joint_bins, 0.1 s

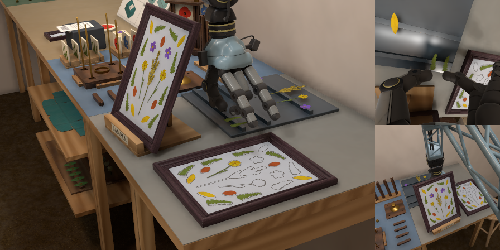R joints -18 50 -18 103 15 28 70, 721 12 45, 2 -12 -99, 22 -97 12, 20, tips 0 -23 158, 30 124 157, 0 21 160, -30 124 157. Torso joints 618. Camera 252 -1013 560, 30 85 -44, 93 -36 -4

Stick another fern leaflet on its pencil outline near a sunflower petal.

128 129 128 128 128 127 129 33 128 128 128 128 128 128 128 128 128 128 128 128 128
